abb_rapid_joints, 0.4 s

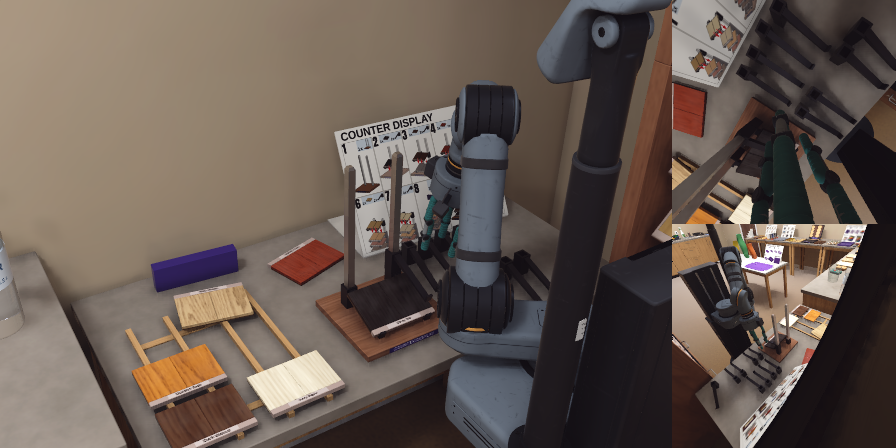R joints -52 89 15 112 -1 49 -42, 477 -61 150, 23 0 -97, -25 -97 -6, 50. Torso joints 667. Base. Camera -569 798 1037, 73 -43 -53, -51 -86 0
MoveAbsJ [-52.4,88.7,15.2,112.4,-1.1,49.3,-42.5], vmax, fine, tool0;
g_MoveTo 50.2;
Set_torso [666.8];
Set_base [0.0,0.0,0.0];

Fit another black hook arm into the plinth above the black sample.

MoveAbsJ [-40.0,85.2,26.8,99.6,-0.9,53.6,-30.4], vmax, fine, tool0;
Set_torso [665.9];
Set_base [0.0,0.1,0.0];
